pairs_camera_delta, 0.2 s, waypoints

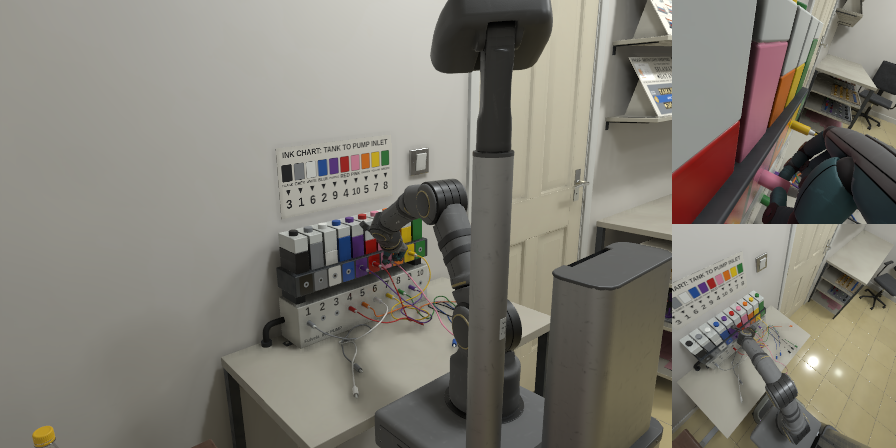R 164 119 1493, -23 75 62, 83 -19 53, 1, tips 14 29 90, 15 48 92, 5 38 53. Base. Camera 696, -5 -96 -26

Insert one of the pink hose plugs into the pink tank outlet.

position x=-1 y=+0 z=+0 rotation rx=+0.1 ry=-0.1 rz=+0.0 grip=-1 thumb thumb_x=+2 thumb_y=+5 thumb_z=-3 index index_x=+1 index_y=-7 index_z=-4 middle middle_x=+0 middle_y=+0 middle_z=+0 | base forward=+0 left=+0 turn_left=+0.0
